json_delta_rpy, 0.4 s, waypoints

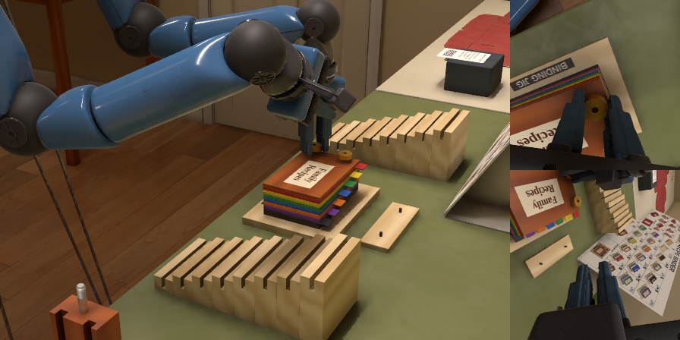R 590 -16 1068, 30 76 -58, 21 54 82, 10. L 547 192 910, 0 0 -100, 78 63 0, 23. Base. Camera 711 -1056 1476, -19 88 -44, 98 21 -1

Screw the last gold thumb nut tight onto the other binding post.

{"right": {"position": {"x": -0.1, "y": 0.3, "z": 0.1}}, "left": {"position": {"x": 0.2, "y": 0.0, "z": -0.3}, "rotation": {"roll": 0.2, "pitch": -0.3, "yaw": -54.9}, "grip": 0.15}}
